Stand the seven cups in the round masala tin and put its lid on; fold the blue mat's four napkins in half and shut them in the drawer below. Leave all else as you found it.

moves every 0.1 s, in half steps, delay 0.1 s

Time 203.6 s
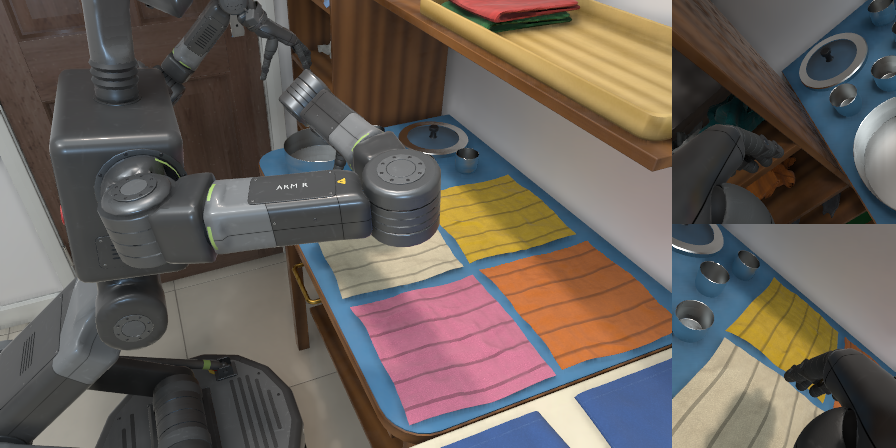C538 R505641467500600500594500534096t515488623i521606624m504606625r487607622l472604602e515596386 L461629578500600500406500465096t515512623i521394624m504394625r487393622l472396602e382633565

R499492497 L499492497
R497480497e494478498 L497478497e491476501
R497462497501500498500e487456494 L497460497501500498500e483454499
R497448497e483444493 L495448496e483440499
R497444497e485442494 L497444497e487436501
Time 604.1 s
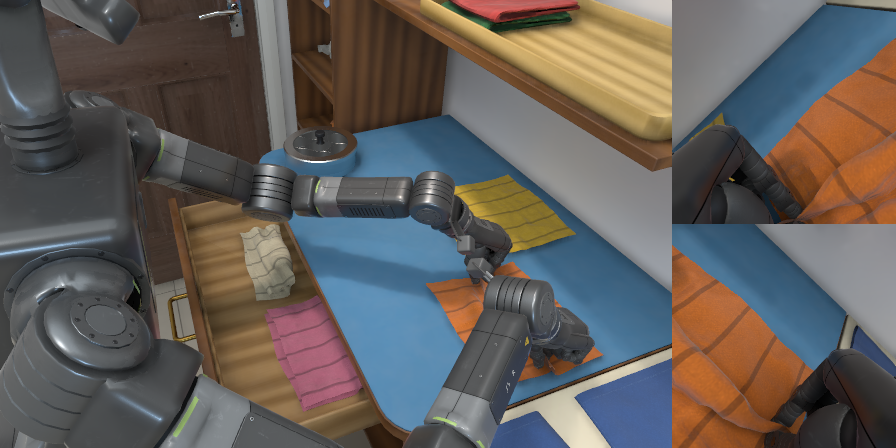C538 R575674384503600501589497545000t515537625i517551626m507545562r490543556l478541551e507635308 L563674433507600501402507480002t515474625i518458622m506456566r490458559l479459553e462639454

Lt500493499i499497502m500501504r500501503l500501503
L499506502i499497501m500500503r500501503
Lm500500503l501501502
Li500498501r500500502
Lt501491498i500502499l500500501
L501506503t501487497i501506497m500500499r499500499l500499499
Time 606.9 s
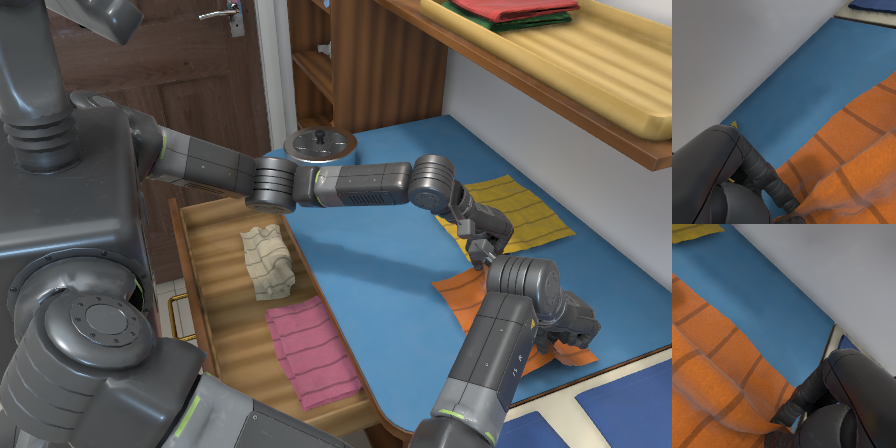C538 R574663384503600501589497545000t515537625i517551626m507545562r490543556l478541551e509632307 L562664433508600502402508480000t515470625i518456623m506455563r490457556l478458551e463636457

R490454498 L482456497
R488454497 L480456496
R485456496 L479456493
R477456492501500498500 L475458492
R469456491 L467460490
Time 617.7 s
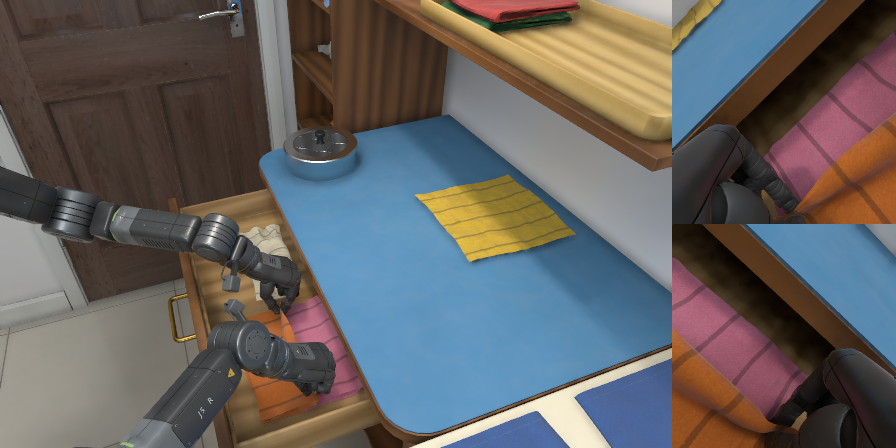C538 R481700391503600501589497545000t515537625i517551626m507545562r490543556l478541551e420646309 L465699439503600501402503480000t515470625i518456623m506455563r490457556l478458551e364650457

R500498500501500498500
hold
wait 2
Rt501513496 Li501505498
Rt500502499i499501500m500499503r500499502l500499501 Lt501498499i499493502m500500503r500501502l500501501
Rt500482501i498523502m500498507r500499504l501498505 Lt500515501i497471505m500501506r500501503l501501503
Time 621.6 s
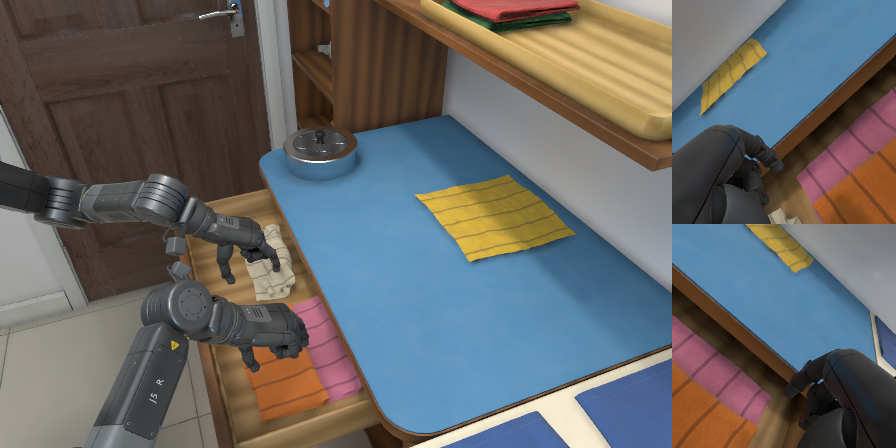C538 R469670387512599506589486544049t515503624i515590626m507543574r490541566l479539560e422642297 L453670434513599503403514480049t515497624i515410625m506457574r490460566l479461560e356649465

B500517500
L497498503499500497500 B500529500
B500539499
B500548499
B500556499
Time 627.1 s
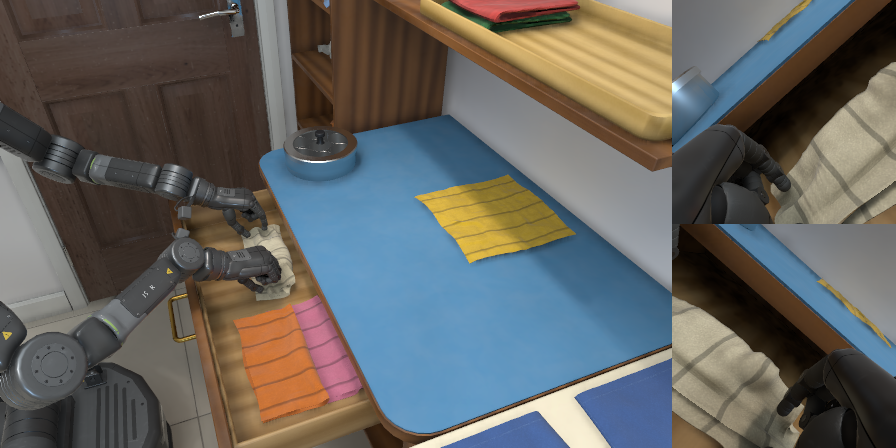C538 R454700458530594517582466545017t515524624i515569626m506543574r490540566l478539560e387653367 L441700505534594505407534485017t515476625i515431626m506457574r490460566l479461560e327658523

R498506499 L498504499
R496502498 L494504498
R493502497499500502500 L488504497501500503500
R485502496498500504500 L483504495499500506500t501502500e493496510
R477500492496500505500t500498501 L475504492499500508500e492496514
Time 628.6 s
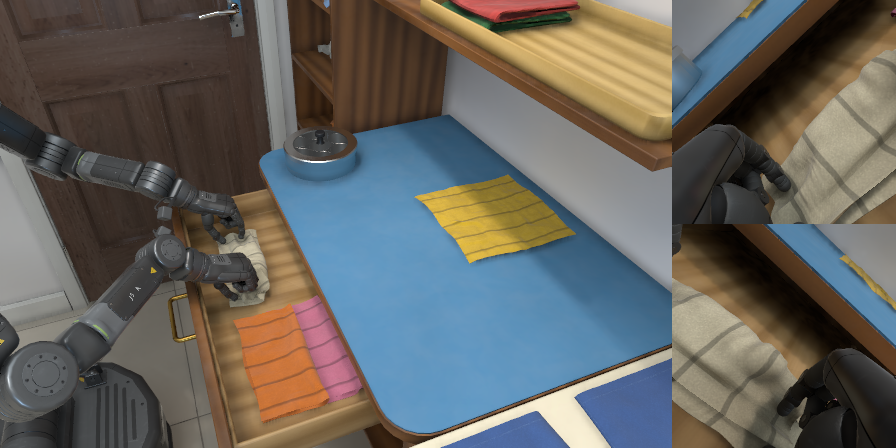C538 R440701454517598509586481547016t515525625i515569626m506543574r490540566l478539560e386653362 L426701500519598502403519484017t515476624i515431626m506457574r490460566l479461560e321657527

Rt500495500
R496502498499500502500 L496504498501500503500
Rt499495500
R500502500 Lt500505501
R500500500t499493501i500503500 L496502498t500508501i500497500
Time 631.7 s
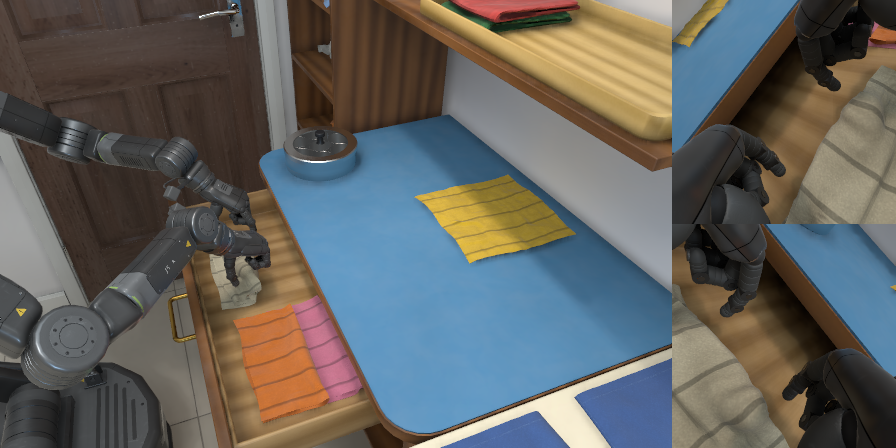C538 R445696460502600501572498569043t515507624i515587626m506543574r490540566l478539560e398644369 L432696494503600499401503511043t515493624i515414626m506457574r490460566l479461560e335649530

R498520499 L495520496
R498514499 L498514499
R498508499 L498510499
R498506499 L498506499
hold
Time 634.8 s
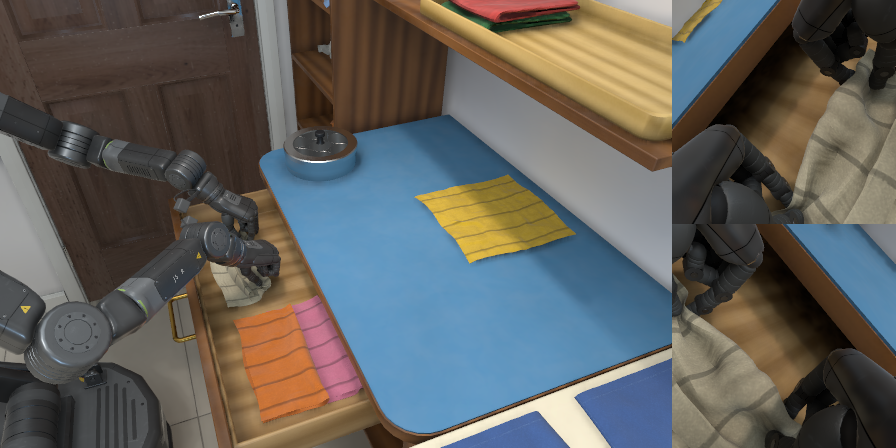C538 R450701463505600504572493569000t516538624i516553624m506544566r491540558l479540553e398645372 L437701495507600499401507511000t515464624i517449624m506456564r490459557l479460552e337650527

Rt499500500i500501500m500500503r500501503l500500502 Lt500499500i500500501m500501504r500500503l500500503
Rm500500504r500500503l500500503 L500498500m500501504r500501503
Rt500499500r500499503 Lm500500503r500501503l501501503
Rm500500503l501499502 Lm500500503
Ri500501501r500499502 Lr500500502
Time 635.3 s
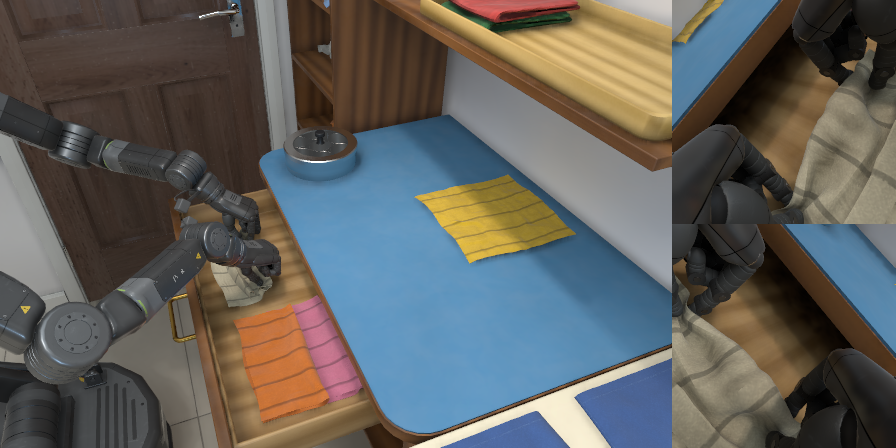C538 R450701463506600505572492569000t515537624i516555625m506544570r490541562l478540556e397645372 L438701495507600499401507511000t515464624i517448626m506457569r490459562l479460556e337650527

R500498500t500501500i500499500m500500502l500500501 Lt500497499i500503499m500500502l500500501
R500496500t501505499i501495499m500500499r500501500 Lt500493498i501507497m500500499r500499500
R502496501t501507498i501493497m500500497r500500497l500501498 L500496500t501491498i502508497m500500497r500500497l500500498
R502496501i501494498 L502496501
R502496501m500500497r500500497l501501498 L502496501i501508497m500500497r500500497l501499498
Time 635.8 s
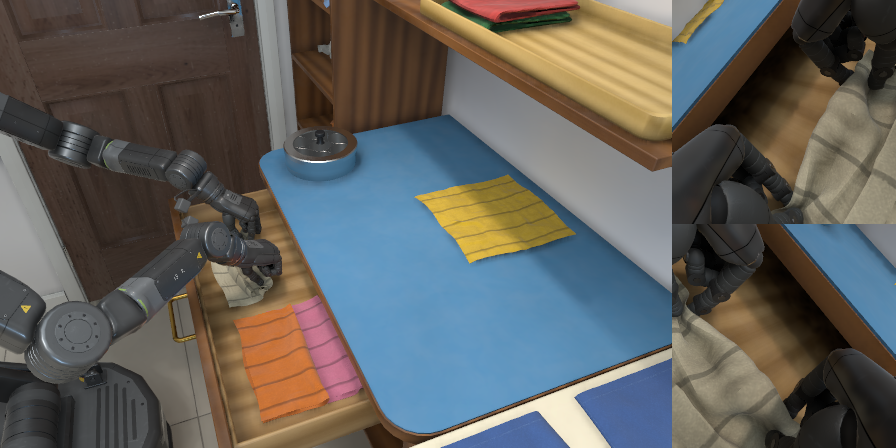C538 R451701463506600505572492569000t516538623i517554625m507544569r490540561l478540556e398645373 L438701495507600499401507511000t516462624i517449625m507457569r490459561l478461556e337650527

Rt500506498m500500497r500500497l501501498 Lm500500497r500500497l501499498
Rm500500497l500501498 L500498500i501509497m500500497l501499498
Rm500500497r500501497l500500498 Lm500500497r500499497l500500498
Rm500500497l500500498 Ll500500498
Rl500501498 Lt500492497i501509497m500499498l500499498
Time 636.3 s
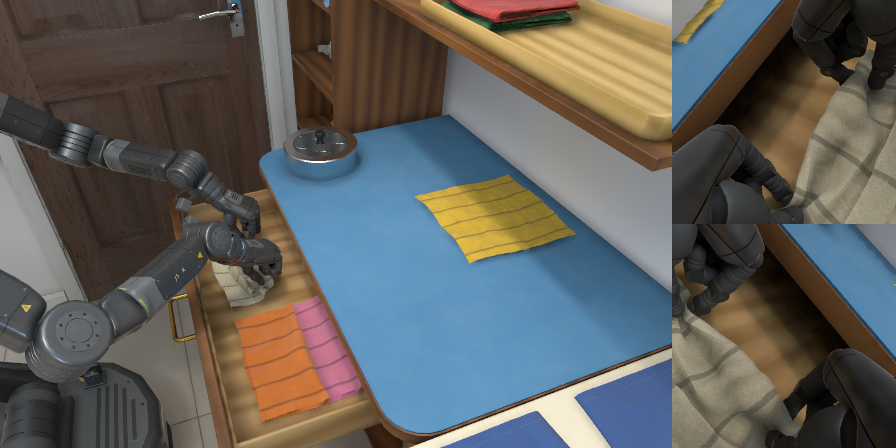C538 R451701463506600505572492569000t515538623i517553625m507544565r490541557l478541553e398645373 L438701495507600499401507511000t515463624i517449625m507456564r490458557l479460553e337650527

Rm500501498r499501499 Lr499499499
Lt500491497i501509497l500499499
Rr500501499 Li502509497m500499499r500499499
Rr500501499 L498496499t501489497r500499499
R498494499 L498494499
R498490499 L498492499i501509497
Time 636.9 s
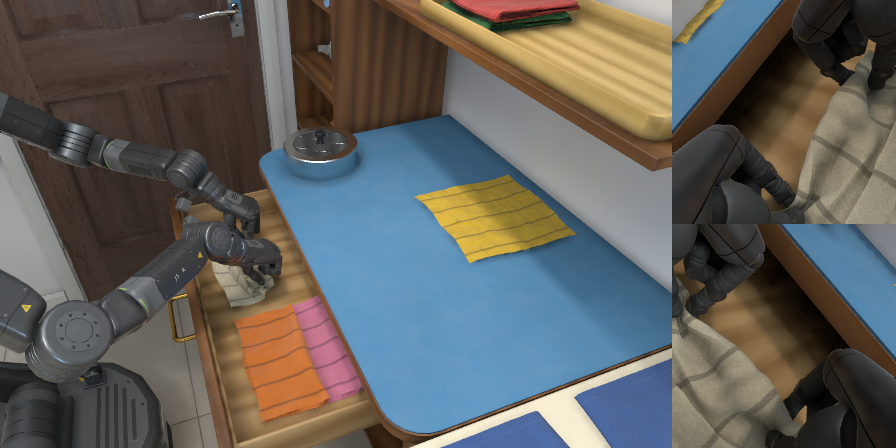C538 R451701463506600505572493569000t515538623i517553625m507545563r490543556l478542551e398645373 L438701495507600499401507511000t516464625i518450625m506455563r490457556l478458551e337650527

R498484499 L498486499
R496480498 L496480498
R496476498 L496476498t500489497
R496474498 L496474498
R496468498e510486491 L494468498
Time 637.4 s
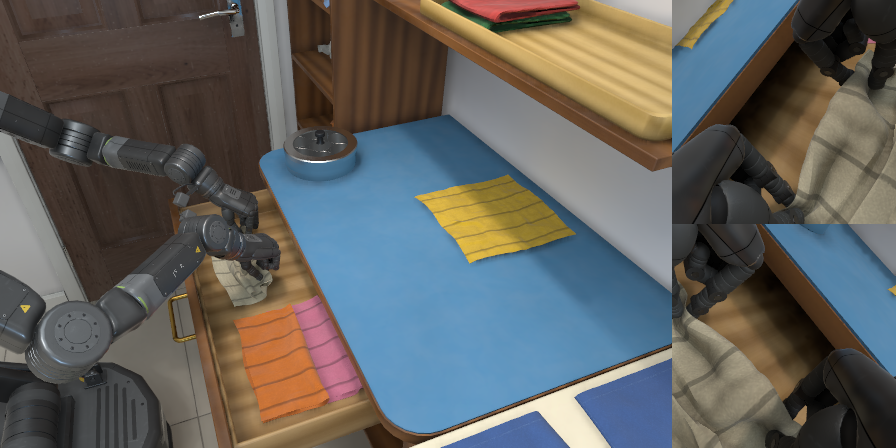C538 R451696463506600505572492569000t515538623i517553625m507545563r490543556l478542551e399644371 L438696495507600499401507511000t516463625i517450625m507455563r490457556l478458551e337649529

R494462498 L494462498
R491456496 L493456497i501510496
R490452498 L490452498
R493450497 L490450498
R493448497 L493448497
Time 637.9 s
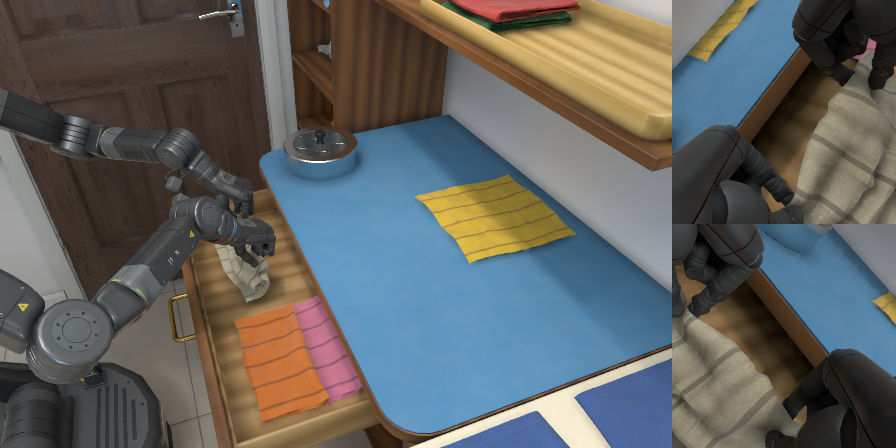C538 R449684462506600505572492569000t515538623i517553625m507545563r490543556l478542551e401640369 L436685495507600499401507511000t515462625i517449626m507455563r490457556l478458551e337647532

R493444497 L494442498
R494438499 L496436498
R496432498 L496432498501500498500
R498426499502500501500e520470498 L498426499e517472516
R500422500503500499500e522466499 L500424500
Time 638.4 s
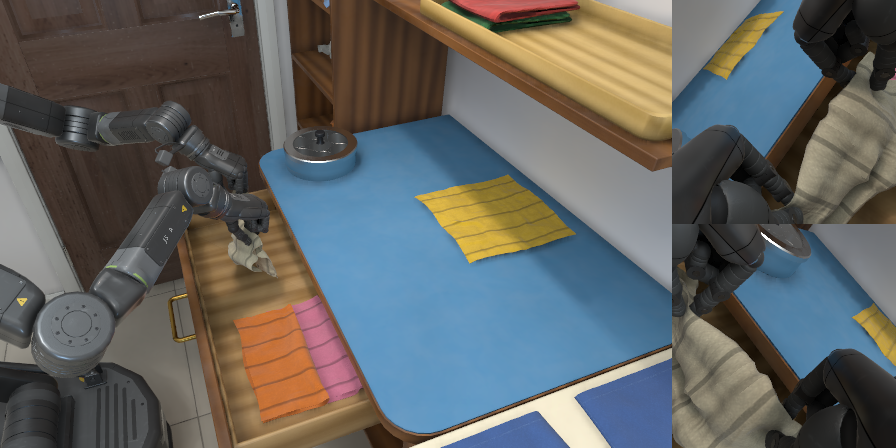C538 R448667462506600505572492569000t515538623i517553625m507545563r490543556l478542551e405634368 L435667494508600499401508511000t515462625i517449626m507455563r490457556l478458551e341641535

R500422500 L500424500498500499500
R500424500 L500424500
R500424500 L500422500
R500422500501498498500 L501420498501500498500
R500422500 L500424500
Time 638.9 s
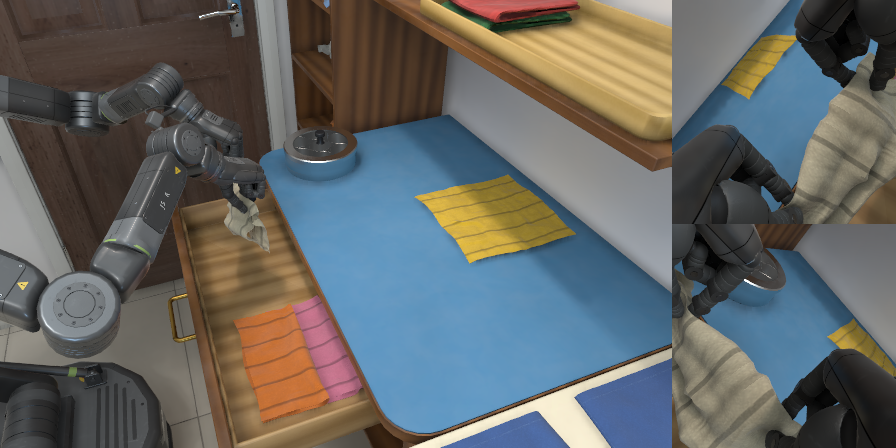C538 R449647462507600506572490569000t515538623i517553625m507545563r490543556l478542551e410625369 L436647495509600499401510510000t515462625i517449626m507455563r490457556l478458551e347633537

R500426500 L500428500
R497434501 L500432500
R497450501 L498448499
R498466499 L498468499
L498484499
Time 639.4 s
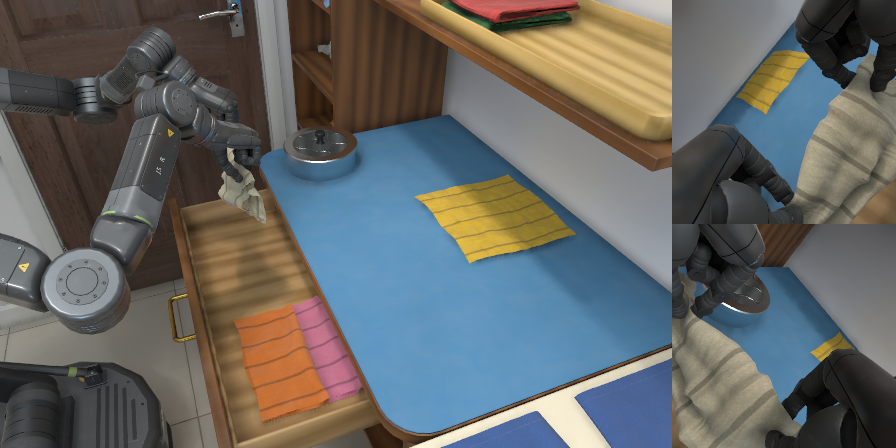C538 R448632462507600506571490569000t515538623i517553625m507545563r490543556l478542551e413619372 L436632495510600499401510511000t515462625i517449626m507455563r490457556l478458551e352627537

hold
R500498500
hold
R498496499 L498498499501500498500
R496498498501500498500
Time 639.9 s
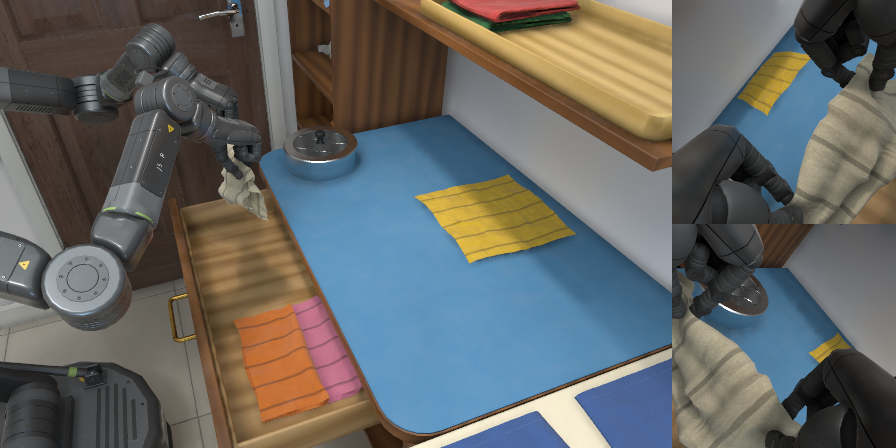C538 R449631462507600506571490569000t515538623i517553625m507545563r490543556l478542551e414618372 L436631495510599499401510511000t515462625i517449626m507455563r490457556l478458551e352626537

hold
hold
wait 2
B501499500
B506495500
B515487500
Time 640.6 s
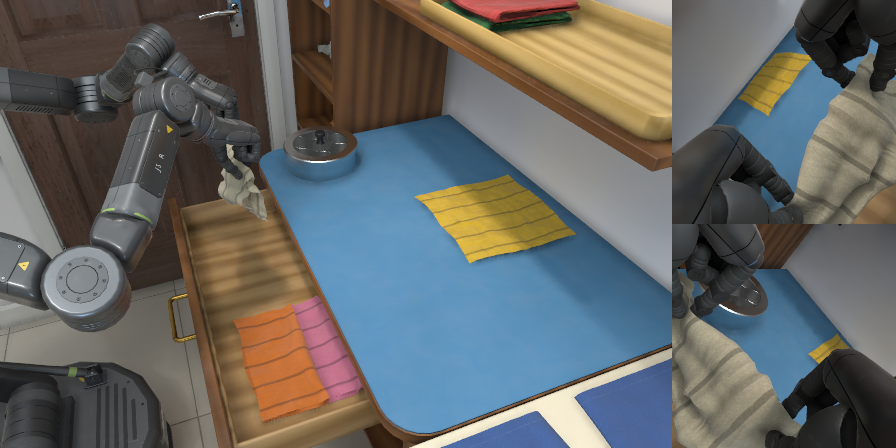C538 R449631462508599507571490569000t515538623i517553625m507545563r490543556l478542551e415618371 L436631495510599499401510511000t515462625i517449626m507455563r490457556l478458551e353626537

B526478500
R509502495 B535470500
B541465499
B545462499
B547461500
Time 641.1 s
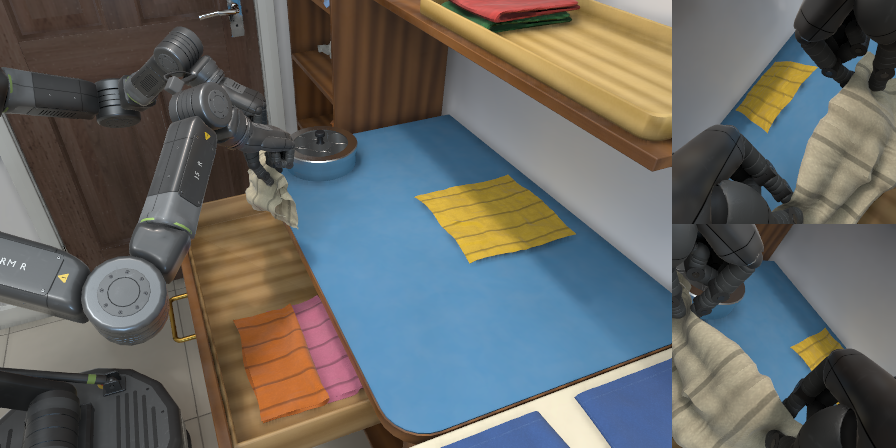C538 R471632453508599507572490569000t515538623i517553625m507545563r490543556l478542551e438618362 L458632486510599499401510511000t515462625i517449626m507455563r490457556l478458551e377626527

B546461500
B543463500
R497496497 B537469500
B530475500
L492494503 B521483500
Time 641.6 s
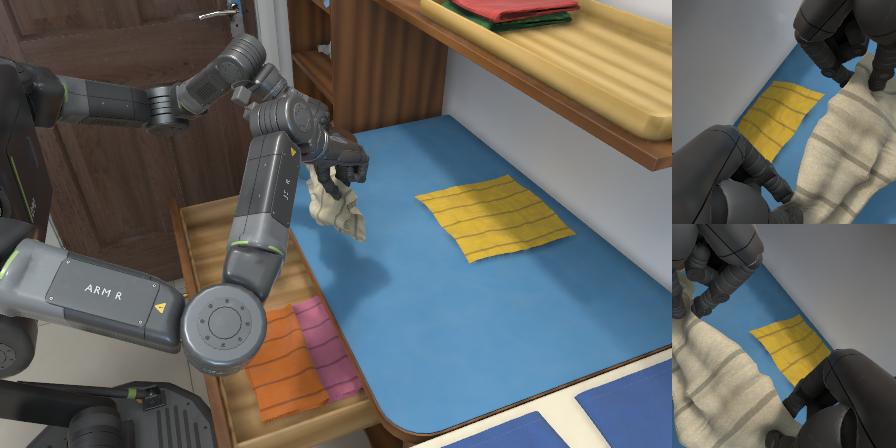C538 R499632442508599507572490569000t515538623i517553625m507545563r490543556l478542551e465618351 L486632475510600499401510511000t515462625i517449626m507455563r490457556l478458551e404626517

B510492500
hold
hold
hold
hold
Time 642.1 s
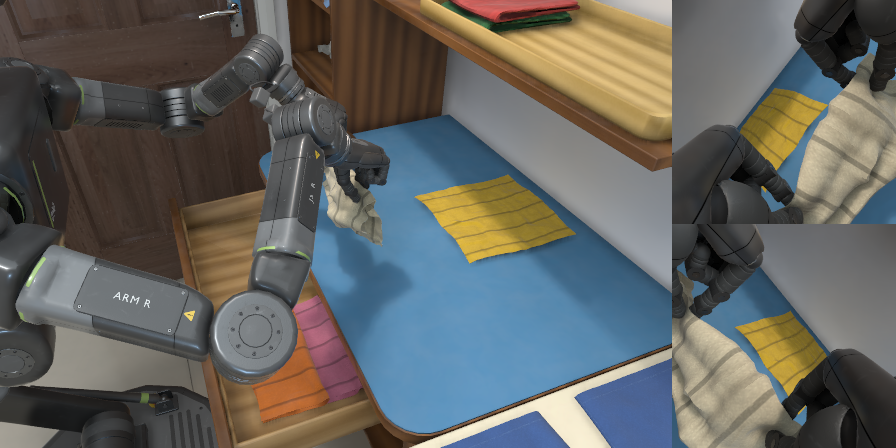C538 R502631441508599507571489569000t515538623i517553625m507545563r490543556l478542551e468618350 L490631474510599499401511511000t515462625i517449626m507455563r490457556l478458551e407626516

hold
hold
hold
hold
hold
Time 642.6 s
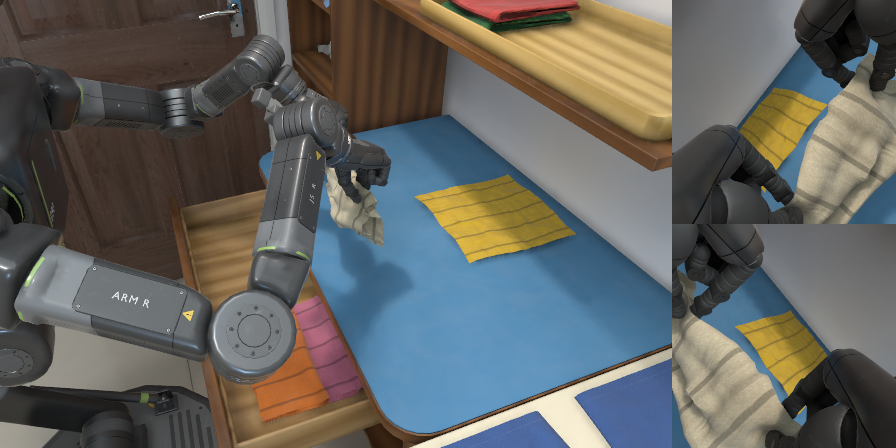C538 R503631441508599507572490569000t515538623i517553625m507545563r490543556l478542551e468618350 L491631473510599499401510511000t515462625i517449626m507455563r490457556l478458551e407626516

hold
hold
hold
hold
hold
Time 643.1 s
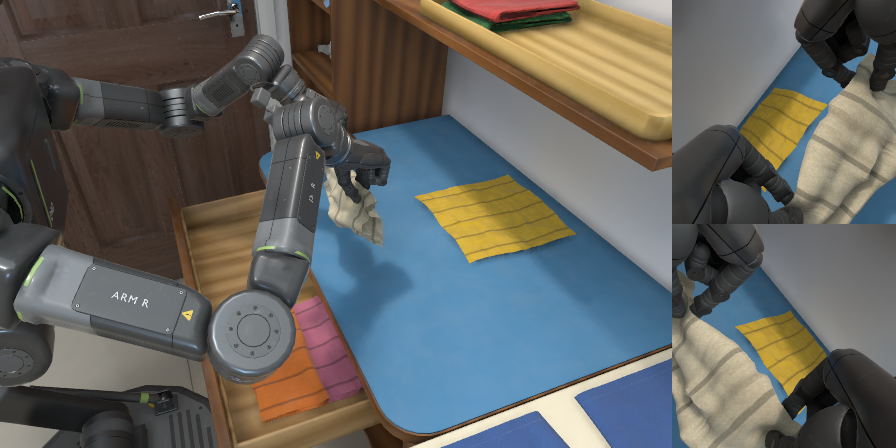C538 R504631441508599507572490569000t515538623i517553625m507545563r490543556l478542551e468618350 L491631473510599499401510511000t515462625i517449626m507455563r490457556l478458551e407626516

hold
hold
hold
hold
hold
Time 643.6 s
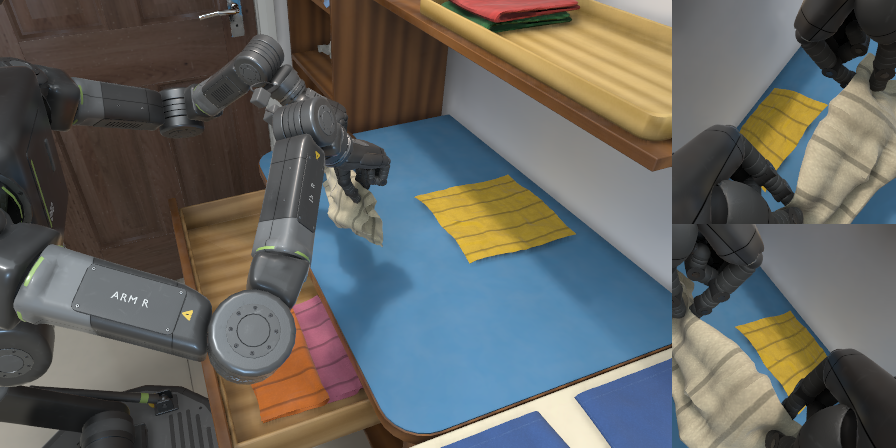C538 R503631441508599507572490569000t515538623i517553625m507545563r490543556l478542551e468618350 L491631473510599499401510511000t515462625i517449626m507455563r490457556l478458551e407626516

hold
R507500503 L507500503
R521504507 L517504505
R538510514 L533508510
R551516518 L548512516
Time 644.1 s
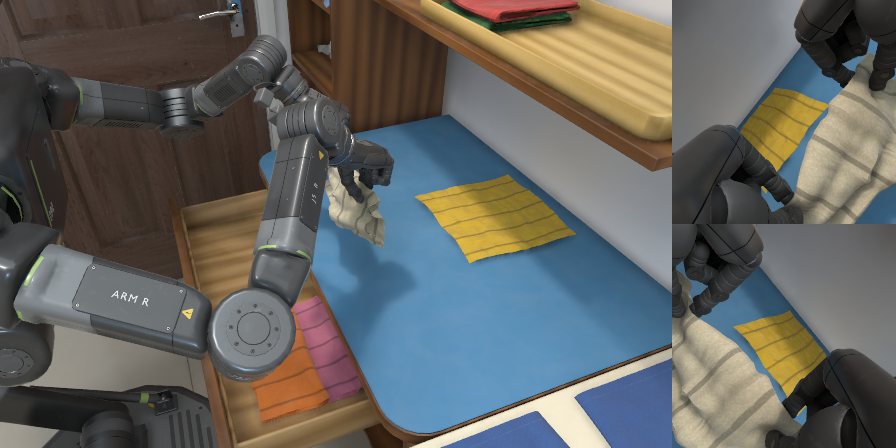C538 R507632442508599507572490569000t515538623i517553625m507545563r490543556l478542551e468618352 L493632474510599499401510511000t515462625i517449626m507455563r490457556l478458551e409626515

R560518522 L555514519
R565520521 L557516520
R565520521 L558514518
R564518523 L559514521
R564516523 L557514520
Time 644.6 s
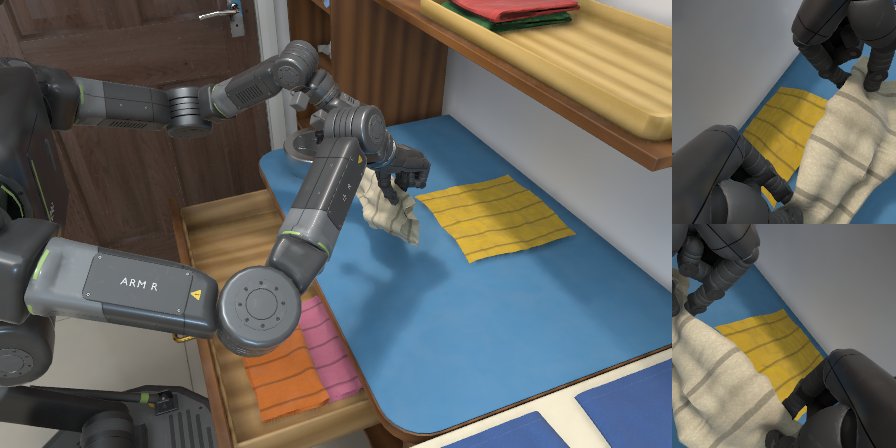C538 R524638448507600506572490569000t515538623i517553625m507545563r490543556l478542551e469616362 L509637480510600499401510511000t515462625i517449626m507455563r490457556l478458551e415623509

R562520522 L557514520
R551522518 L551516518
R538524512503502499500 L548518516
R517524505 L533520510
R496526498 L515522504
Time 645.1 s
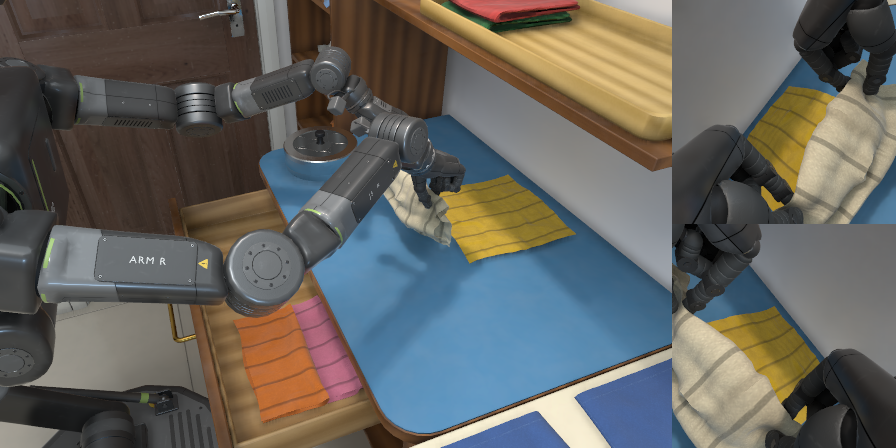C538 R538645453507599507572490569000t515538623i517553625m507545563r490543556l478542551e469614372 L524642485510600499401510511000t515462625i517449626m507455563r490457556l478458551e422618502

R479524493 L496522498
R472522490 L483520493
R468520488 L473514491
R465522490e498518475 L469514491
R468520488 L469514491
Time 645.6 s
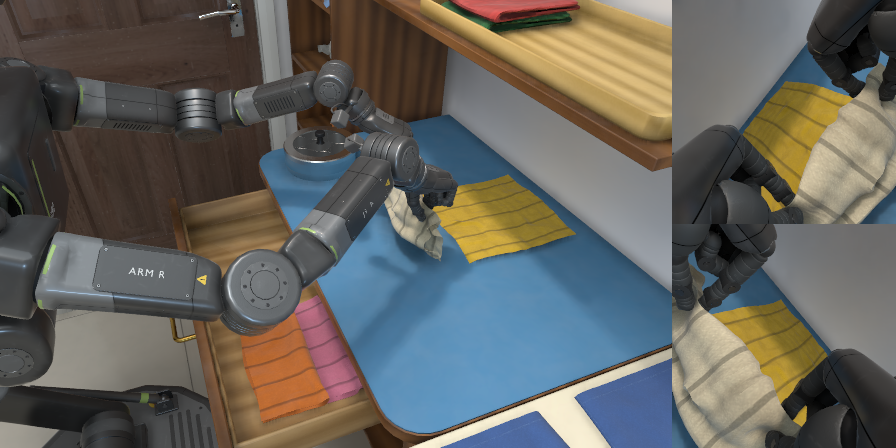C538 R533652451508599508572489569000t515538623i517553625m507545563r490543556l478542551e467620366 L521648484510599499401510511000t515462625i517449626m507455563r490457556l478458551e418624504

R468520488 L468514488
R468522488 L468512488
R468520488 L469512487
R468520488 L470514489
R467520490 L470514489
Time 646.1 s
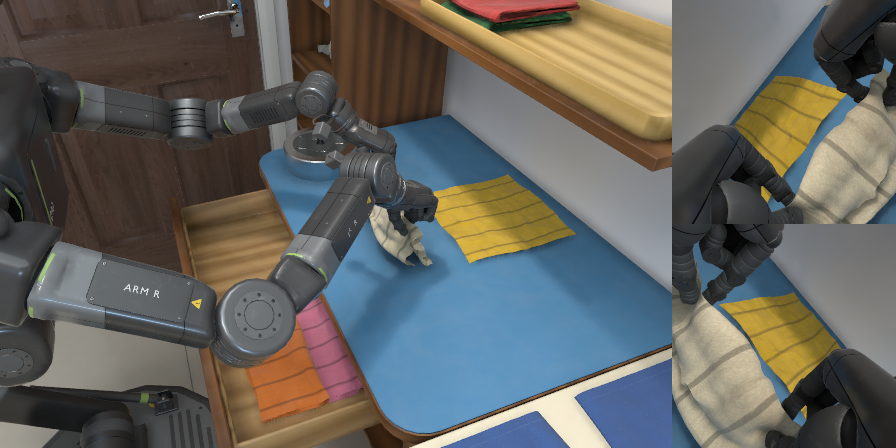C538 R524658448508599508572489568000t515538623i517553625m507545563r490543556l478542551e465626359 L513652481510599499401510511000t515462625i517449626m507455563r490457556l478458551e412630507

R468520488 L470512489
R472516490 L472512490
R479512493 L479508493e486506512
R485508496 L485506496
hold
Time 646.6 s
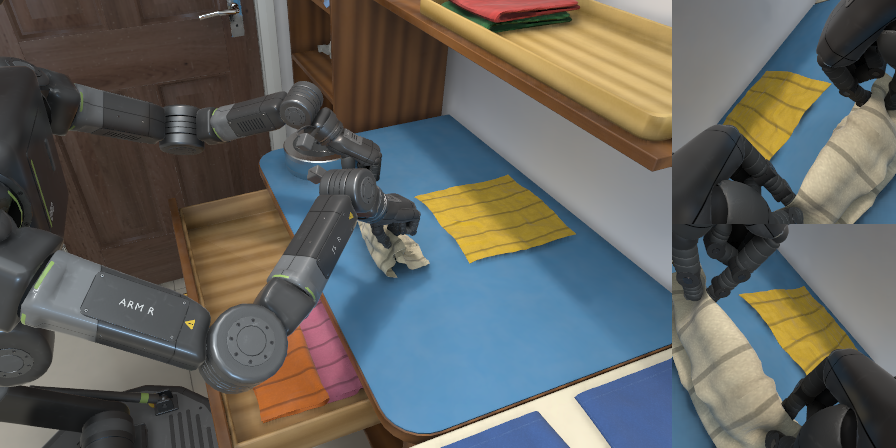C538 R518663446508599508572489568000t515538623i517553625m507545563r490543556l478542551e463630355 L507656479510599499401510511000t515462625i517449626m507455563r490457556l478458551e408633510

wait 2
R498498499
hold
R498498499497500501500 L498498499499500502500
R496500498496500505500 L496500498500500504500
R494502499493500506500 L495502496501500509500
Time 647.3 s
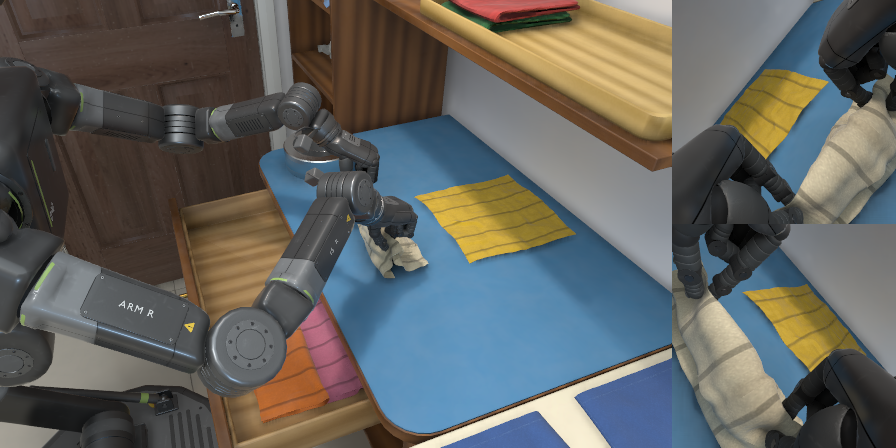C538 R517663446507600506572491569000t515538623i517553625m507545563r490543556l478542551e463630355 L506656479509600499401509511000t515462625i517449626m507455563r490457556l478458551e408633510

R494504499490500509500 L493504495501500513500
R493504497488500512500 L492504494502500516500
R493504497488500512500 L491506496504500517500
R492504499489498511500 L493506497502500516500
R494508499492500508500 L496508498500500511500
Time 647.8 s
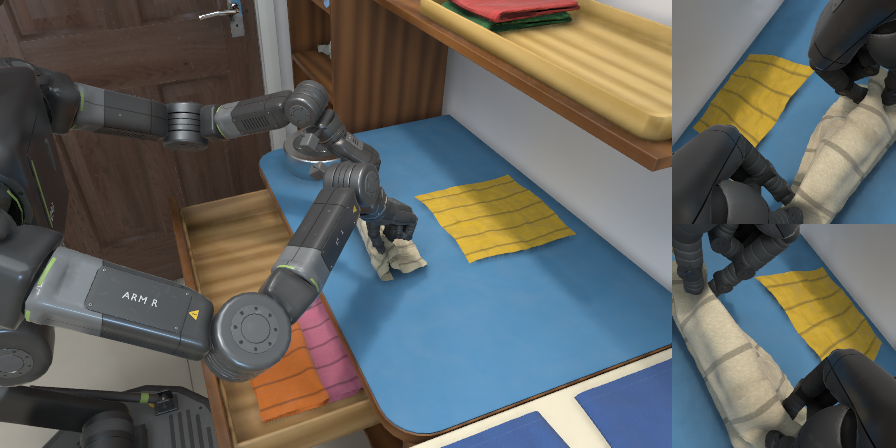C538 R515665445497600497572504569000t515538623i517553625m507545563r490543556l478542551e465627360 L504658478496600501401496511000t515462625i517449626m507455563r490457556l478458551e412630508

R500510500496500505500 L500510500500500504500
R506508502 L504512502
R510508502501500498500 L509512504500500496500
R512508503504500495500 L512512503501500494500
R512508503504500495500 L512512503501500494500
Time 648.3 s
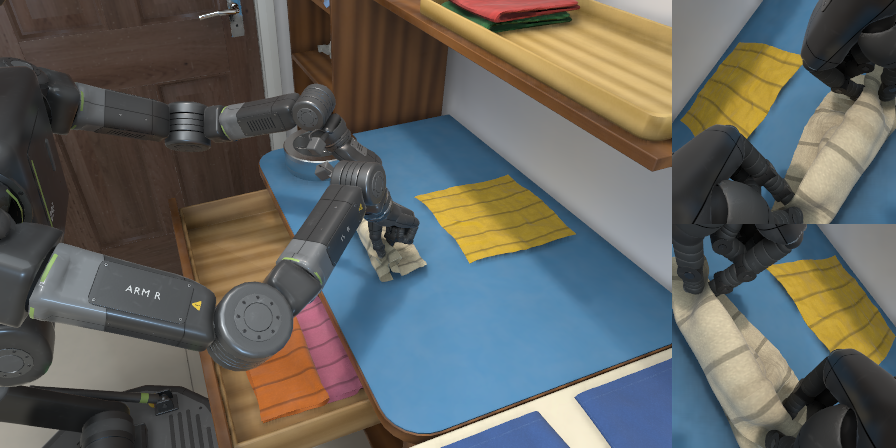C538 R516668445495600494572508569000t515538623i517553625m507545563r490543556l478542551e464628362 L506662478494600500401494511000t515462625i517449626m507455563r490457556l478458551e413631506

R513506501504500495500 L512512503499500493500
R513506501504500495500 L511512505
R508504501504500495500 L507508503500500496500
R504502502 L504502502
L500500500
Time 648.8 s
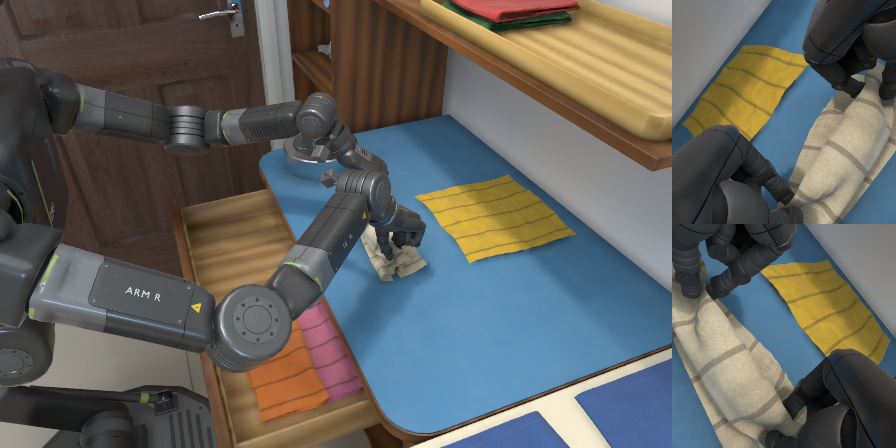C538 R520670446499600498572502569000t515538623i517553625m507545563r490543556l478542551e464629362 L509665479498600500401498511000t515462625i517449626m507455563r490457556l478458551e412632506

L500498500
hold
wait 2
R500498500 L500500500
R504500502503500499500 L504502502499500497500
R506502502503500497500 L509506504500500496500
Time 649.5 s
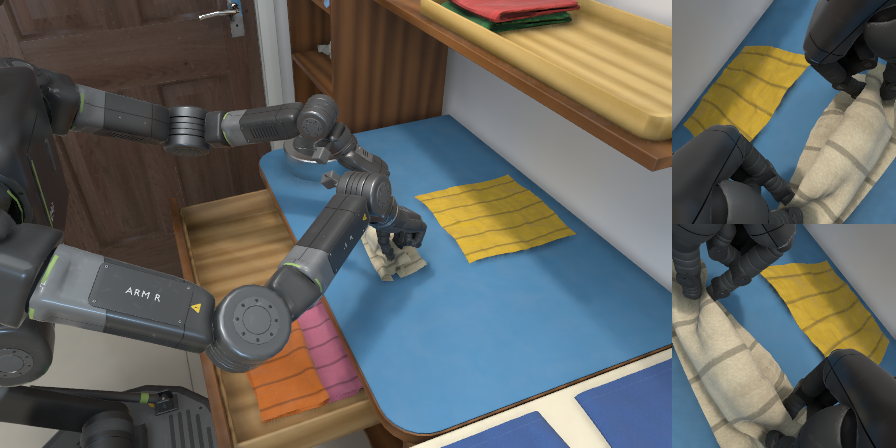C538 R521671447499600499572501569000t515538623i517553625m507545563r490543556l478542551e464629362 L510666480499600500401499511000t515462625i517449626m507455563r490457556l478458551e412632505

R506504502504500495500 L513510506500500496500
R507502503504500495500 L513510506500500496500
R508502501504502495500 L511510505501500494500
R506504501504500495500 L507512503501500494500
R502506501504500495500 L504512502501500494500
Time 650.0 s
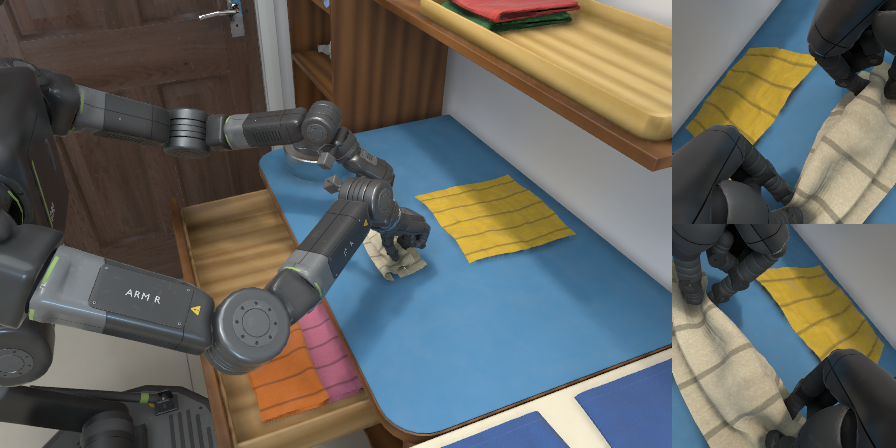C538 R523672447503600503572496569000t515538623i517553625m507545563r490543556l478542551e463630362 L513669481504600500401504511000t515462625i517449626m507455563r490457556l478458551e412633504

R500504500503500497500 L502512501498500495500
R498504499503500497500 L498514499500500496500
R501504498503500497500 L498512499500500496500
L498508499
hold
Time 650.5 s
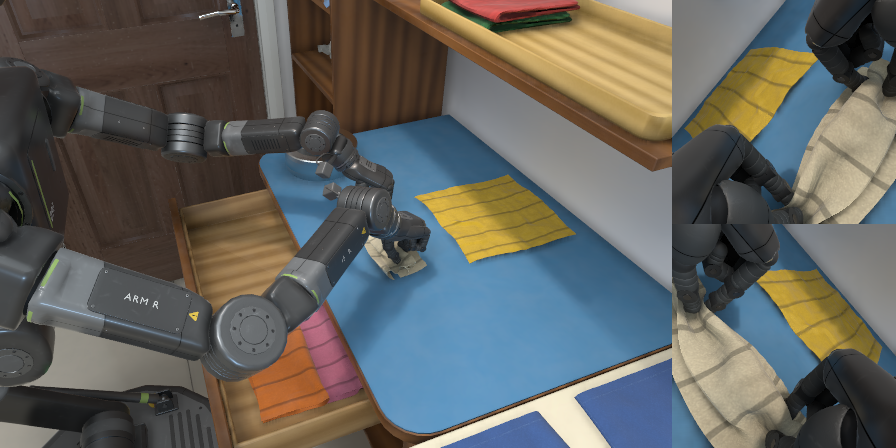C538 R523674448505600505572493569000t515538623i517553625m507545563r490543556l478542551e462632361 L514673481508600499401508511000t515462625i517449626m507455563r490457556l478458551e411636504

R498498499
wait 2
R498500499 L498500499
R498502499 L498504499
R498502499 L498506499
R498502499 L498506499
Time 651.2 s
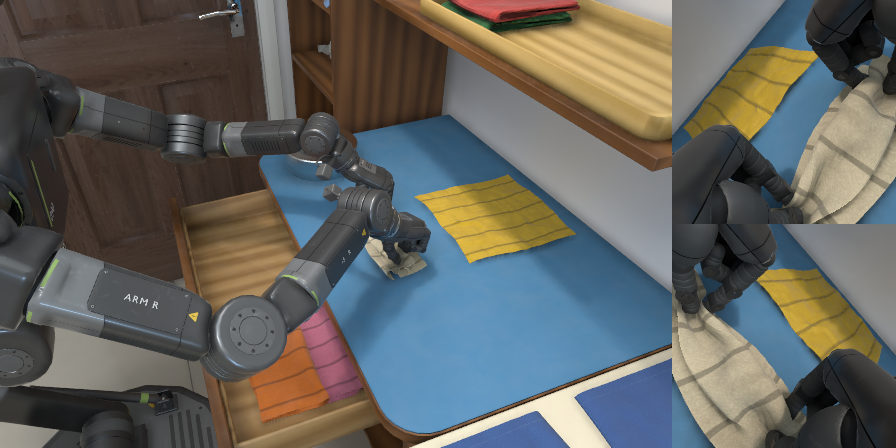C538 R523674448505600505572493569000t515538623i517553625m507545563r490543556l478542551e462632361 L514674481508600499401508511000t515462625i517449626m507455563r490457556l478458551e411636504

hold
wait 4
R498500499t501505498i501495498 Lt501491497i502510496
R496500498500502500500t500495501i499506501m500500502r500499502l500499501 L494502499t500503500i500497501m500501503r500501502l500501501
Rt499477502i498525502m500499507r500498506l501498505 L492502499501498503500t500522501i499476502m500501506r500502506l501502505
R494500498499502502500t499466501i498532501m500497508r500497507l501498507 L492502499t500533500i498465500m500501510r500501506l501503506
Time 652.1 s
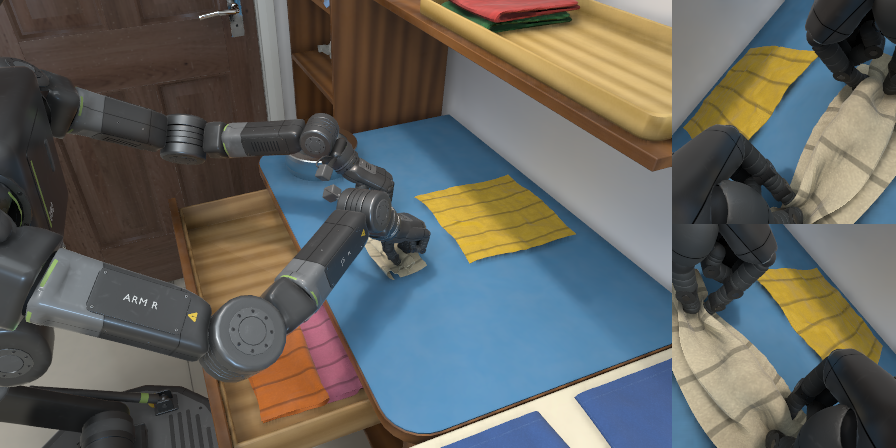C538 R523675447505600505573493568000t515538623i517556625m507545564r490542557l478542552e462632361 L514674481508600499401508511000t515463624i517447626m507455564r490458557l478459552e410636504

R495500496t500464500i499530499m500499508r500499507l500499504 L492502499t500535500i499470499m500500506r500501504l501501506
R493502495499502502500t501469498m500500506l500500502 L489504500499498502500t500530498i499480497m500500505r500500502l500500504
R494502493497502501500t501476497i500507499r500500502l500500502 L489506500t501524497i500491498m500500503r500500502
R494502493497502501500t500482497r500500502 L489506500501498503500t501519496r500500502l500500502
Rt500488498r500500501 L488504502501498503500r500500502
